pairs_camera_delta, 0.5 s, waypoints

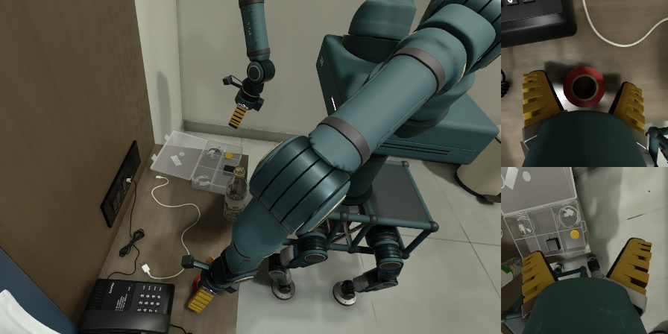R -48 -180 1039, -41 60 69, 21 -67 71, 87. L -124 305 761, -51 51 69, 28 -66 69, 81. Camera 788, 12 -70 -71

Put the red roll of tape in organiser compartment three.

R: position x=+11 y=-60 z=+25 rotation rx=+0.7 ry=+0.3 rz=+0.9 grip=+1 | L: position x=+0 y=+0 z=+0 rotation rx=-0.1 ry=-0.1 rz=+0.0 grip=-30
